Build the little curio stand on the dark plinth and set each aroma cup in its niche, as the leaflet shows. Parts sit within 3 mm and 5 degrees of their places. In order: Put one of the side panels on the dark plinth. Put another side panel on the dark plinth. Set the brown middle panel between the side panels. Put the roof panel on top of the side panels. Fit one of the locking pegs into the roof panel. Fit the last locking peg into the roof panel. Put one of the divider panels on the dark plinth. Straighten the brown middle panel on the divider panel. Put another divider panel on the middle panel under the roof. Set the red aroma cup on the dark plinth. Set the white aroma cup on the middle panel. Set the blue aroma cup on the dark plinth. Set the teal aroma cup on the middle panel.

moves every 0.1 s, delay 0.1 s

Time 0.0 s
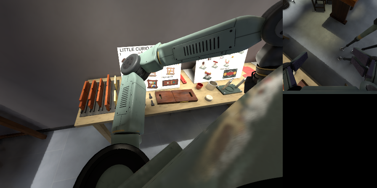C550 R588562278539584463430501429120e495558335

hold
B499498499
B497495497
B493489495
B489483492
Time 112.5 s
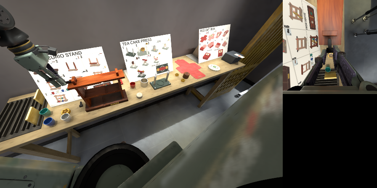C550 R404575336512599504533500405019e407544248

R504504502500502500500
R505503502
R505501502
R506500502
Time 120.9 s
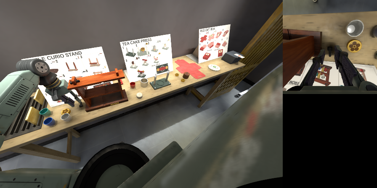C550 R400616336511599505409513461028e401571244

R501509500
R502519501
R502522501499499500500
R502519501
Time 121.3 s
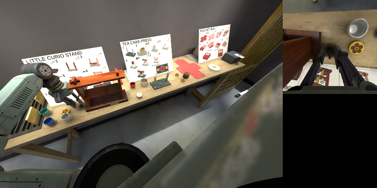C550 R401622336511599505409512461028e401574244

R501515500
R501510500
hold
hold
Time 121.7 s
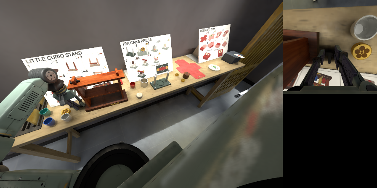C550 R402627336511599504409512460028e401576244

R500500500
hold
hold
R500500500500500500472
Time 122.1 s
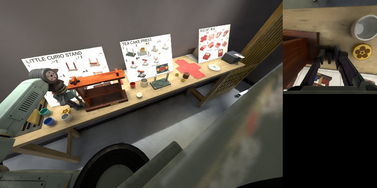C550 R402627336511599504409512460028e401576244

hold
hold
hold
hold
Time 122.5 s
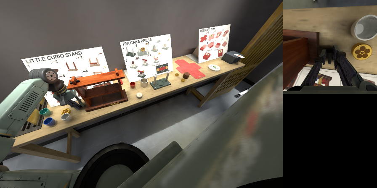C550 R401627336511599504409512460020e401576244

hold
hold
hold
R499488500
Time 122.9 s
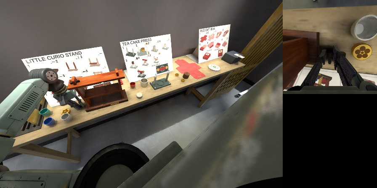C550 R401627336511599504409512460019e401576244

R497475499
R493461500501496500500
R489454501502491500500
R485449504503484499500
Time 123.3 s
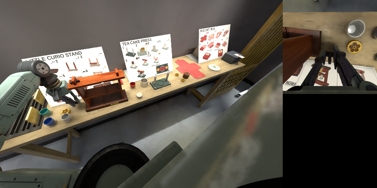C550 R399612336511599507412513455019e401569244

R482449505504479498500
R481450506504477498500
R480449507505476498500
R481450507505476497500
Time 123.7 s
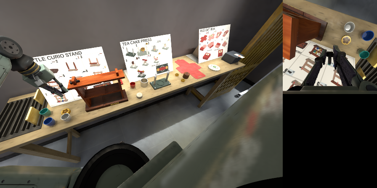C550 R391589339510598516432519429019e403558245

R481449506505476496500
R482450507505476495500
R484450508505475495500
R489448509505474494500
